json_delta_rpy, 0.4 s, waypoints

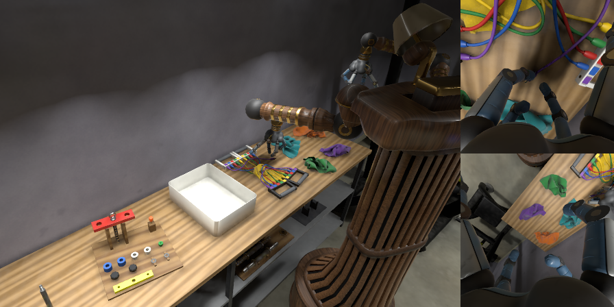R 570 -152 526, 0 0 -100, 88 47 0, 163, tips 0 -148 155, 79 1 179, 0 35 132, -80 0 179. L 686 279 56, -1 4 -100, -2 100 4, 163, tips 0 149 155, 20 0 179, 0 -34 132, -20 0 179. Base. Camera -903 1095 1170, 80 -26 -54, -28 -96 5

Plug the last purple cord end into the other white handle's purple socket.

{"right": {"position": {"x": -0.1, "y": -0.3, "z": -0.1}, "thumb": {"thumb_x": 0.0, "thumb_y": 0.0, "thumb_z": -0.1}, "index": {"index_x": 0.7, "index_y": 0.8, "index_z": -0.1}, "middle": {"middle_x": 0.0, "middle_y": 0.2, "middle_z": 0.2}, "ring": {"ring_x": 0.3, "ring_y": -0.1, "ring_z": 0.0}}, "left": {"position": {"x": -5.7, "y": -37.0, "z": 10.5}, "rotation": {"roll": -2.3, "pitch": -0.4, "yaw": -23.7}, "thumb": {"thumb_x": 0.0, "thumb_y": -0.1, "thumb_z": 0.1}, "index": {"index_x": -0.4, "index_y": -0.1, "index_z": -0.2}, "middle": {"middle_x": 0.0, "middle_y": 0.5, "middle_z": 0.5}, "ring": {"ring_x": -0.1, "ring_y": 0.1, "ring_z": 0.0}}, "base": {"forward": 0.1, "left": 0.0, "turn_left": 0.0}}
